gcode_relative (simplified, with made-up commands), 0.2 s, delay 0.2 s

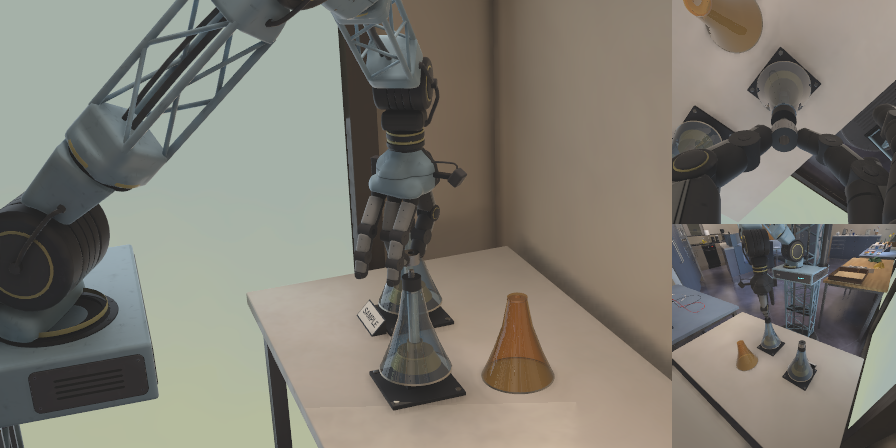R 612 202 252, 0 0 -100, -78 -62 0, 19, tips 0 -22 175, 30 94 176, 0 20 176, -30 95 176. Base. Camera 151 -1280 902, 21 91 -36, 97 -25 -7

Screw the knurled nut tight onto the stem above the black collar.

G91 G1 X-0.1 Y0.4 Z-4.8 A0.0 B0.0 C0.0 S4.5
